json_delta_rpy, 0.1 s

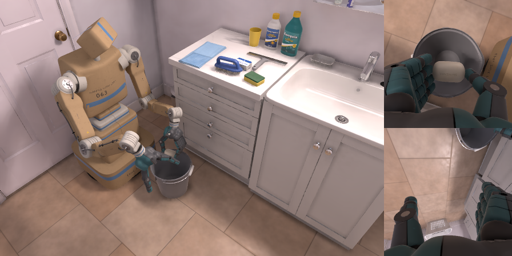R 750 -180 582, 32 28 -90, -6 96 28, 156, tips 0 -96 181, 43 93 184, 14 93 184, -14 93 184, -43 93 184. L 533 111 358, 13 -38 -92, -93 -36 2, 78, tips 0 55 180, 43 -49 183, 14 -49 183, -14 -49 183, -43 -49 183. Camera 1474 -736 1710, -49 55 -68, 77 64 -3

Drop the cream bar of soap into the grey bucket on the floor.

{"left": {"position": {"x": -0.4, "y": -3.0, "z": -10.5}, "rotation": {"roll": 0.2, "pitch": -0.2, "yaw": 0.0}, "grip": 0.41}}
